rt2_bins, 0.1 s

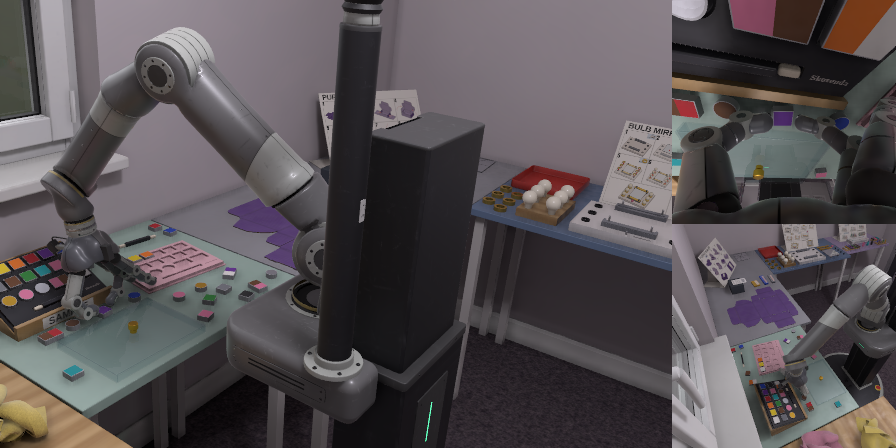R 552 105 14, -16 -8 -98, 14 -99 6, 26, tips 0 -26 158, 30 122 160, 0 24 161, -30 122 159. Base. Camera -504 877 756, 50 -78 -39, -83 -56 7

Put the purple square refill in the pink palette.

0 128 128 128 128 128 128 221 128 131 128 128 127 129 128 124 127 128 128 128 128 128 128
